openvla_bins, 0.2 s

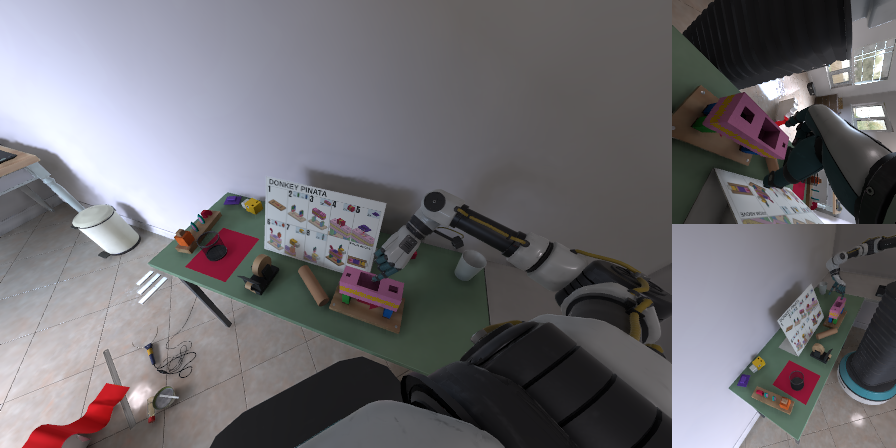R 136 120 658, -42 43 80, -49 63 -60, 60, tips 15 -4 125, 15 98 126, 6 44 74, -10 41 66, -22 39 59. Base. Head -25 46. Camera 769, 0 -69 -72

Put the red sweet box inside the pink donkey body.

149 119 153 128 147 149 160 128 128 128 128 128 128 128 128 128 128 128 128 128 128 128 128 128 128 128 128
